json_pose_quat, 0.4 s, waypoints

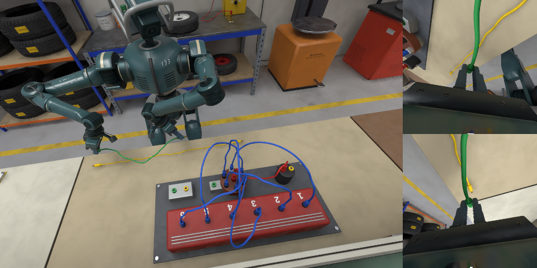R 318 -352 134, 1 -41 -91, 100 -5 4, 14. L 297 66 126, 7 50 -86, -88 -38 -29, 14. Base. Camera 899 157 832, -65 2 -76, 12 99 -8
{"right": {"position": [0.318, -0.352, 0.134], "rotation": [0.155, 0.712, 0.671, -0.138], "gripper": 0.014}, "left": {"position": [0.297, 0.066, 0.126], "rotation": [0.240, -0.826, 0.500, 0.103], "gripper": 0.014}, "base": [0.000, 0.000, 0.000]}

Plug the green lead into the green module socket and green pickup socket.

{"right": {"position": [0.370, -0.281, 0.174], "rotation": [0.064, 0.742, 0.666, -0.031], "gripper": 0.000}, "left": {"position": [0.328, 0.089, 0.174], "rotation": [0.210, -0.902, 0.377, -0.010], "gripper": 0.000}}
